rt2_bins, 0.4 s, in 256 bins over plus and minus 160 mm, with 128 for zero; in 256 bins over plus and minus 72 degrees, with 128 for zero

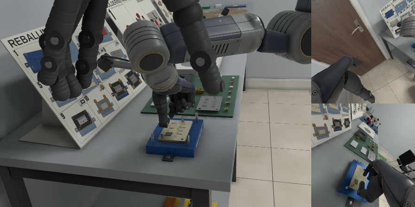R 450 -81 58, 0 -2 -100, -9 -100 2, 9, tips 18 30 106, 18 64 108, 6 44 74, -10 40 66, -21 39 60. L 362 290 302, 0 0 -100, -100 0 0, 96, tips 15 12 123, 21 -106 124, 4 -106 125, -13 -107 122, -28 -104 102. Base. Camera 272 521 390, 30 -86 -41, -95 -29 -9

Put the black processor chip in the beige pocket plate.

0 128 128 131 128 128 128 232 128 128 128 128 128 128 128 128 128 128 128 128 128 128 128 128 128 128 128 128 128 0 128 128 128 128 128 128 128 128 128 128 128 128 128 128 128 128 128 128
